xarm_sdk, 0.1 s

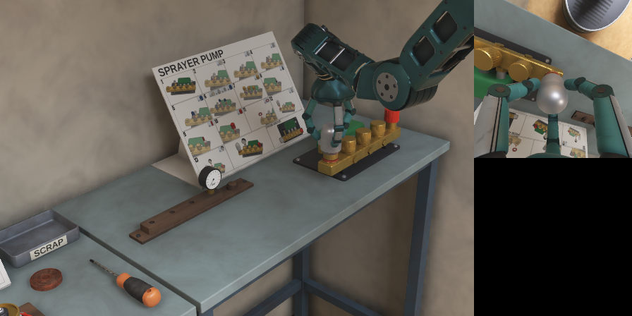R 537 -141 113, -1 1 -100, 8 100 1, 46, tips 0 -33 152, 26 15 151, -27 16 152. Base. Camera -317 897 707, 68 -59 -44, -67 -74 -3
arm.set_servo_cartesian([537.1, -141.2, 113.5, 179.6, -0.3, 175.5])
arm.set_gripper_position(264)
arm.move_thumb(0.0, -32.7, 151.6)
arm.move_index(26.0, 15.0, 151.5)
arm.move_middle(-27.0, 15.6, 152.0)
base.move(0.0, 0.0, 0.0)

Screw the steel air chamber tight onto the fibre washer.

arm.set_servo_cartesian([536.2, -141.2, 114.4, 179.8, 0.2, 204.5])
arm.set_gripper_position(278)
arm.move_thumb(0.0, -34.3, 151.6)
arm.move_index(26.6, 15.8, 151.5)
arm.move_middle(-28.3, 16.2, 152.0)
base.move(-0.1, 0.0, 0.0)
